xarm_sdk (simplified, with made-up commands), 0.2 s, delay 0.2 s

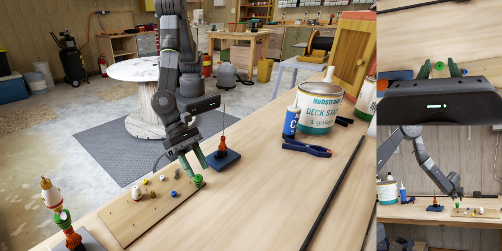R 621 -382 79, 66 7 -75, 10 -99 0, 44. Camera 1022 -670 495, -74 48 -48, 56 82 -4
arm.set_servo_cartesian([621.2, -381.8, 78.5, -179.7, -41.7, 5.7])
arm.set_gripper_position(338)

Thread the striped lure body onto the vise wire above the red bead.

arm.set_servo_cartesian([621.4, -380.6, 65.7, -179.8, -41.7, 5.7])
